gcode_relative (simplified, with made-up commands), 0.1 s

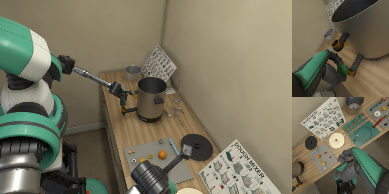R 377 -339 467, 5 79 -61, 48 -56 -68, 30, tips 15 24 125, 24 69 125, 6 69 125, -10 40 66, -22 39 60. L 416 354 161, 1 1 -100, -48 -88 -2, 32, tips 15 -22 124, 24 -69 125, 7 -69 125, -10 -42 56, -22 -42 51. Base. Camera 215 -615 1034, 27 72 -64, 95 -30 6

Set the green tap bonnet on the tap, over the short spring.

T1 G91 G1 X0.0 Y0.0 Z0.0 A0.0 B0.0 C0.0 S29.6
T2 G91 G1 X0.5 Y-0.3 Z-0.7 A-0.2 B0.3 C0.0 S17.5
